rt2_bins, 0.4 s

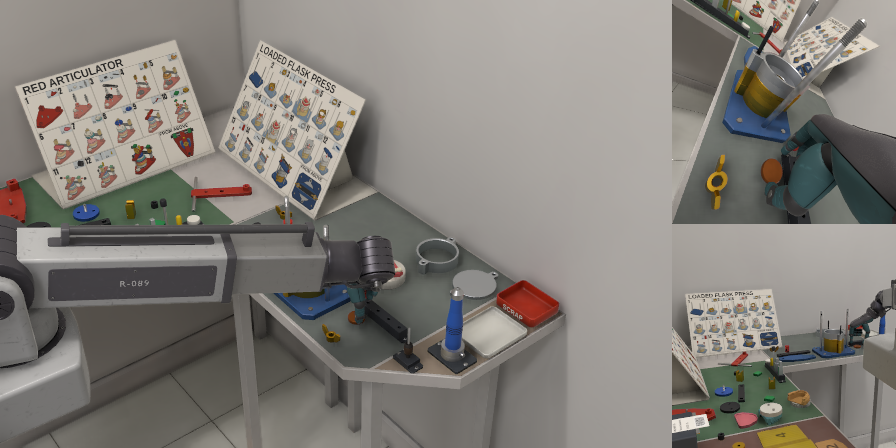R 664 -78 874, 1 1 -100, 45 89 1, 24, tips 15 18 122, 15 77 123, 6 37 87, -8 31 78, -18 32 70. Base. Camera -122 -1188 2029, 45 68 -57, 83 -56 -1

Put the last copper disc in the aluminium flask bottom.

0 128 128 114 127 131 130 188 128 128 128 128 128 128 128 128 128 128 128 128 128 128 128 128 128 128
